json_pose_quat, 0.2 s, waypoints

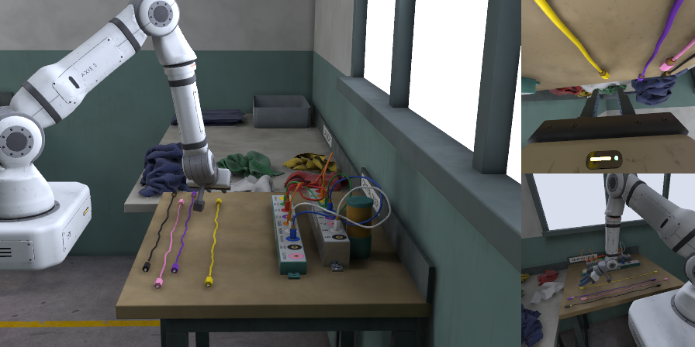R 468 378 908, 16 83 -53, -98 19 0, 32. Camera 532 -1305 1420, 3 96 -27, 100 -3 0
{"arm": {"position": [0.468, 0.378, 0.908], "rotation": [0.374, -0.557, 0.675, 0.309], "gripper": 0.032}}

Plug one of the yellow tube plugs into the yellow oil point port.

{"arm": {"position": [0.471, 0.377, 0.890], "rotation": [0.379, -0.545, 0.684, 0.302]}}
